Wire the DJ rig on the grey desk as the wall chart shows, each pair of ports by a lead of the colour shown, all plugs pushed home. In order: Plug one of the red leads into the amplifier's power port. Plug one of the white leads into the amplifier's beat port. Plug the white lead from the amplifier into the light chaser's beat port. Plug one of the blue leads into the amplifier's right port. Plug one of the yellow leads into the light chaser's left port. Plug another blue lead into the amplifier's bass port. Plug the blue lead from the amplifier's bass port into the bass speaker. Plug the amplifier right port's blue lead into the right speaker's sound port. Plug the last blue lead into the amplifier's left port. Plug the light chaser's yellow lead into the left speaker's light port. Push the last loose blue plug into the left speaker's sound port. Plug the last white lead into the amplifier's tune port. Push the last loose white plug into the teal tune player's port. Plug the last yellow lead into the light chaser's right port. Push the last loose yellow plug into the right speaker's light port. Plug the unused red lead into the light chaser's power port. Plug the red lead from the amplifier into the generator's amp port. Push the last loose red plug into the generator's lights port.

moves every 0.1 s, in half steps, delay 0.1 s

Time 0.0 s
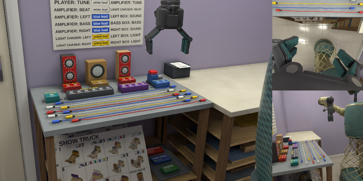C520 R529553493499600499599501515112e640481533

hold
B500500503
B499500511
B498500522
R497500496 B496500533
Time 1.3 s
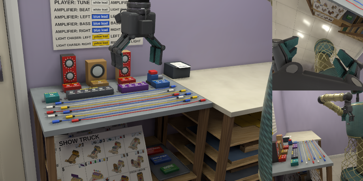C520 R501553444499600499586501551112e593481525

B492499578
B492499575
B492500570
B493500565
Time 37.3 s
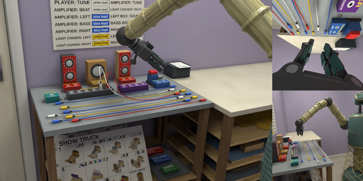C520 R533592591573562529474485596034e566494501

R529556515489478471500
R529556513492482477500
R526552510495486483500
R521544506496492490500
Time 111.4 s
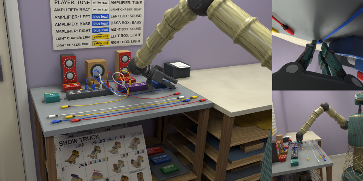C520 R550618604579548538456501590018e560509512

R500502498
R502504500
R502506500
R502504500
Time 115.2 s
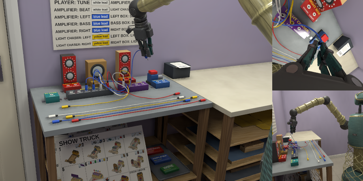C520 R516580608521595525556467576011e581487509

R450502503513520530500
R450502503511520531500
R450502505511522531500
R450506505511522531500
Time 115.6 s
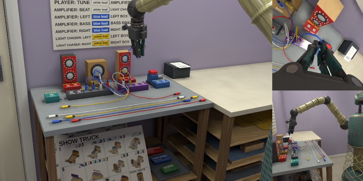C520 R505581609505595531574476563011e580487507

R452514504513522530500
R461528509513522530500
R468542512513520528500
R474556515510514521500
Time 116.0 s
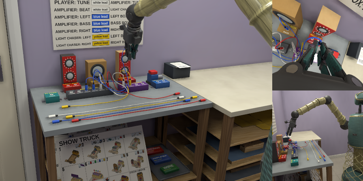C520 R495585611490591540588489547011e576487504

R478562516506506513500
R484552515503502506500
R490540512
R495520505
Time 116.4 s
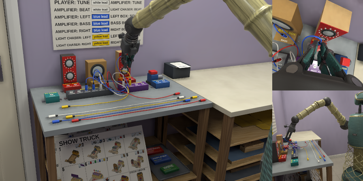C520 R491597614485589544591494542011e571493506

R498506500
hold
hold
R500518498
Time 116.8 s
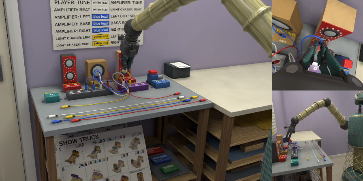C520 R490598615485588544591494542011e570494507

R500534498
R498540498
R500538498
R502530498
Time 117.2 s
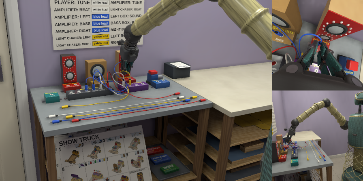C520 R490606614485589544591494542011e568497507

R502520498
R500514498
R498510498
R498510498
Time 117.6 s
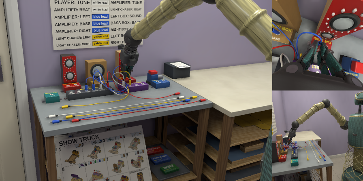C520 R490610614485588544591494542011e566499508

R500508498
hold
R500504498
hold
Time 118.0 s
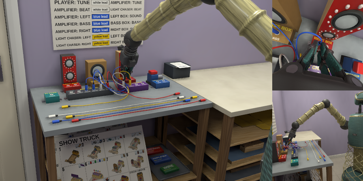C520 R490611614485588545591494542011e566499508

hold
R500510498498500500500
R500518498
R500526498
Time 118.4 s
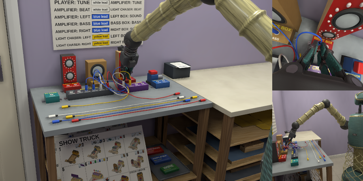C520 R490612614485588545591495542011e565500508

R500526500
R500524500
hold
R500506500
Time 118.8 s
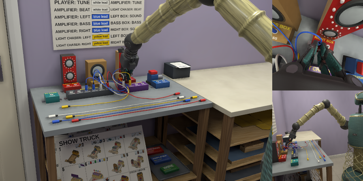C520 R490614614484588545591495542011e564501508

R500498498
R500496498
hold
R500496498
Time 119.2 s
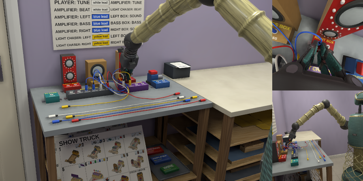C520 R490614614485589544591495542011e565501509

hold
R500496498500500500513
hold
hold
hold
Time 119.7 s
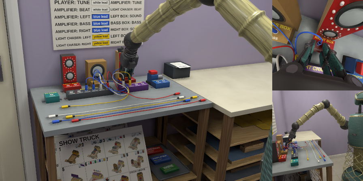C520 R490613614485589544591495542024e565501509

R502496500
R507480491
R509460480
R511438470
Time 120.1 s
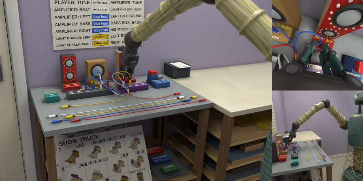C520 R491611613485589544591495542024e566499508

R512424461500502500500
R511416456492506501500
R506414450485512505510
R492428444477518508500e539464489
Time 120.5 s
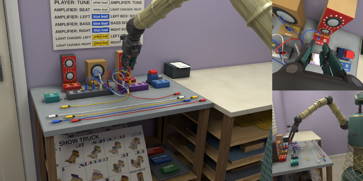C520 R493594604485590541592497539024e571488500

R475446437471520511500
R462466433469522511500
R458482432471522511500
R455490429471522511500
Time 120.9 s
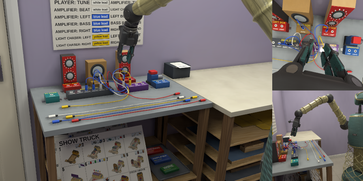C520 R488584590483595525597511524034e577482498

R455496429469522511500
R457498428469522511500
R457500430470522513500
R455498429470522513500
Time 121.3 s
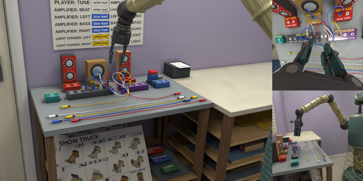C520 R478582575478597508598522504034e577482497

R455498429470522513500
R456498431469522511500
R456498433469522511500
R458500432472522513500
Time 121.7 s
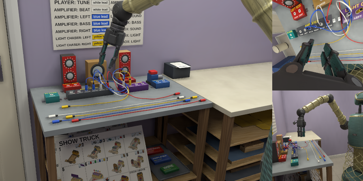C520 R469582560470595492594528482034e577483497

R458500432472522513500
R460498432470522513500
R458500432470522513500
R460500434470522513500
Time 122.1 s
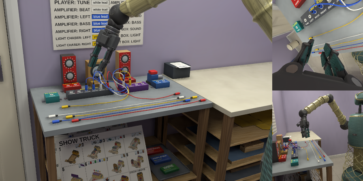C520 R460581545459589478587530460034e577483498

R460500434469522511500
R460500434469524511500
R460502434472524513500
R462504435472522513500
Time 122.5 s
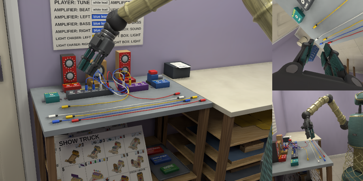C520 R452581530448579468576526440034e578483500

R462504435470522513500
R463518439470522513500
R468536445470522513500
R474552454470522513500
